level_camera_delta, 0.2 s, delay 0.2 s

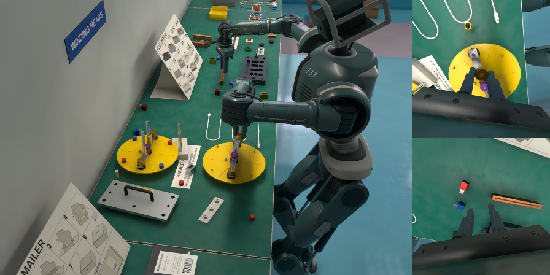R 85 1021 1907, 0 100 -1, -34 1 94, 31. L 128 1009 1360, -1 100 0, 76 0 -65, 26. Base. Camera 1135, 0 60 80, 100 0 0

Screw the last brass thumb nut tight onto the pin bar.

R500499499 L500500499500500500475 B506481460
